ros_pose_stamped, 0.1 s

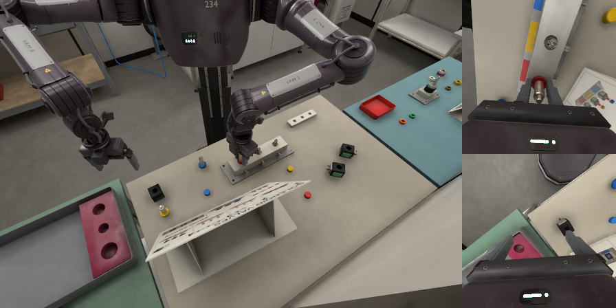R 442 -291 1003, 0 0 -100, 0 100 0, 110. L 362 115 916, 0 0 -100, 76 65 0, 30. Base. Camera 844 86 1620, -58 -1 -81, 1 100 -2
right_pose: {position: {x: 0.4423, y: -0.2914, z: 1.0029}, orientation: {x: 0.000, y: 1.000, z: 0.002, w: 0.000}}
right_gripper: {position: 0.1100}
left_pose: {position: {x: 0.3621, y: 0.1155, z: 0.9164}, orientation: {x: 0.421, y: 0.907, z: 0.001, w: 0.000}}
left_gripper: {position: 0.0298}
base: {forward: 0.0000, left: 0.0000, turn_left: 0.000}

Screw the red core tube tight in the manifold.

left_pose: {position: {x: 0.3612, y: 0.1148, z: 0.9168}, orientation: {x: 0.624, y: 0.782, z: 0.001, w: 0.000}}
left_gripper: {position: 0.0000}
